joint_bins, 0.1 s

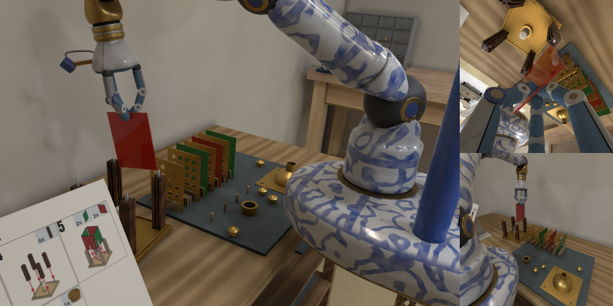R joints -47 51 -47 61 33 93 80, 539 224 273, -20 -6 -98, 28 -96 0, 0, tips 0 -8 146, 4 5 145, -6 4 145. Torso joints 578. Base. Camera -58 820 542, 46 -80 -39, -85 -52 6

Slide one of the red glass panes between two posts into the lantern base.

129 130 129 125 128 130 129 41 128 128 128 128 128 128 128 128 128 128 128 128 128
